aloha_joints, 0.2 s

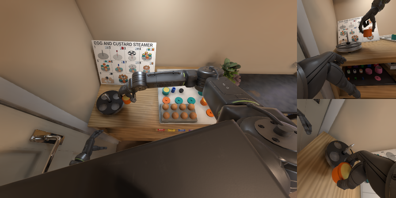R joints 63 29 -87 108 50 -54 25, 446 35 108, -1 -1 -100, 52 85 -1, 45, tips 12 9 104, 20 67 105, 5 67 105, -9 36 47, -18 35 43. L joints -53 25 7 121 92 -18 -38, 265 217 8, 27 -57 -78, -96 -9 -27, 81, tips 13 10 103, 18 -89 104, 3 -90 105, -11 -90 102, -24 -88 86. Torso joints 797. Base. Head -15 60. Camera 116 -16 631, 48 -13 -87, -26 -97 0
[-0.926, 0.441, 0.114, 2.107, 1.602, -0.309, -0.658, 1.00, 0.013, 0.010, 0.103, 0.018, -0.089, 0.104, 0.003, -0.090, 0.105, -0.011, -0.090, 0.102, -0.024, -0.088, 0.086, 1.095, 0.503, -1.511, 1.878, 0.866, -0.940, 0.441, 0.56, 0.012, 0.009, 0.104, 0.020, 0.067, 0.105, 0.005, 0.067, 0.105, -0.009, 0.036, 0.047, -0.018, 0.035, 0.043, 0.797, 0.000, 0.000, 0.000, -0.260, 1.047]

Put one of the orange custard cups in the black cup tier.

[-0.927, 0.441, 0.114, 2.108, 1.603, -0.310, -0.659, 1.00, 0.013, 0.010, 0.103, 0.018, -0.089, 0.104, 0.003, -0.090, 0.105, -0.011, -0.090, 0.102, -0.024, -0.088, 0.086, 1.115, 0.330, -1.530, 1.746, 0.877, -0.934, 0.415, 0.38, 0.013, 0.021, 0.104, 0.019, 0.061, 0.105, 0.005, 0.062, 0.104, -0.009, 0.036, 0.046, -0.018, 0.035, 0.043, 0.797, 0.000, 0.000, 0.000, -0.260, 1.047]
